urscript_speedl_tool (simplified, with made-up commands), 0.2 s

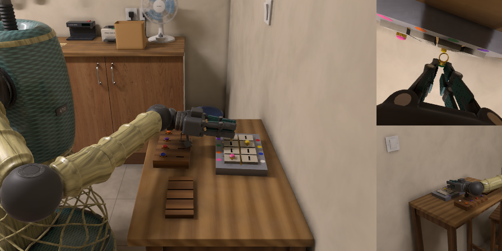R 130 484 948, 99 13 -8, 8 0 100, 14. Camera 571, 0 45 89, 100 0 0

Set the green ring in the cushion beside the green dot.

speedl(in_tool([0.021, -0.001, 0.000, -0.04, 0.00, -0.01]), a=5)
rq_move(235)
